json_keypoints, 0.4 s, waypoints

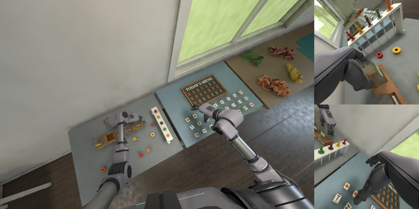R 350 -330 1092, 0 0 -100, 91 42 0, 96, tips 15 -12 123, 26 105 124, 5 106 125, -16 106 122, -40 102 103. L 437 123 892, -2 1 -100, -25 97 2, 48, tips 15 -15 124, 23 -78 125, 5 -78 125, -12 -42 56, -28 -40 51. Base. Camera 215 -11 1789, 35 -7 -93, -20 -98 0
{"right": {"points": [350.3, -330.2, 1211.7, 297.7, -354.8, 1091.7, 402.9, -305.9, 1091.6], "thumb": [15.0, -12.1, 123.1], "index": [25.9, 105.5, 124.4], "middle": [5.0, 106.3, 125.3], "ring": [-16.1, 106.2, 121.7], "little": [-39.7, 102.0, 103.2]}, "left": {"points": [439.8, 121.4, 1011.5, 428.7, 156.0, 892.2, 445.9, 90.0, 890.9], "thumb": [15.2, -14.7, 124.4], "index": [23.3, -78.0, 125.4], "middle": [5.0, -77.8, 125.3], "ring": [-11.7, -42.1, 56.4], "little": [-27.6, -39.7, 51.1]}, "base": [0.0, 0.0, 0.000]}

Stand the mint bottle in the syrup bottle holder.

{"right": {"points": [350.3, -330.0, 1211.6, 297.7, -354.5, 1091.6, 402.9, -305.5, 1091.6], "thumb": [15.0, -12.0, 123.1], "index": [25.9, 105.4, 124.4], "ring": [-16.1, 106.2, 121.8]}, "left": {"points": [439.8, 121.8, 1004.6, 430.8, 149.6, 885.2, 444.3, 97.9, 884.1], "thumb": [16.3, -28.7, 122.5], "index": [23.3, -71.0, 124.4], "middle": [5.0, -70.7, 124.2], "ring": [-11.5, -41.3, 56.8], "little": [-27.4, -39.8, 51.0]}, "base": [-0.2, 0.2, 0.000]}
